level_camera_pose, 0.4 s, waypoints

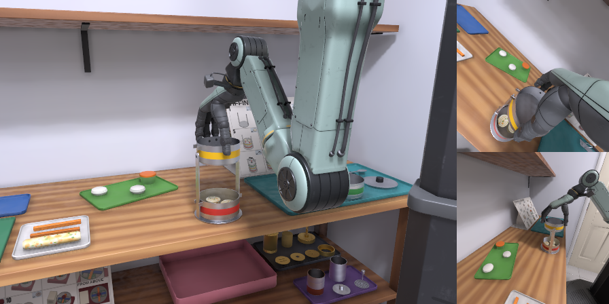R -34 229 930, 2 100 0, -53 1 85, 115, tips 24 -7 149, 27 133 145, 4 122 148, -18 115 146. Base. Camera 433, 0 26 97, 100 -1 0
R492557483502600500447501585115t500500500i500500500m500500500r500500500 B500500500

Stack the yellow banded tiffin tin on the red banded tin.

R491572482500600500448500585099t497512502m501492500r501493501
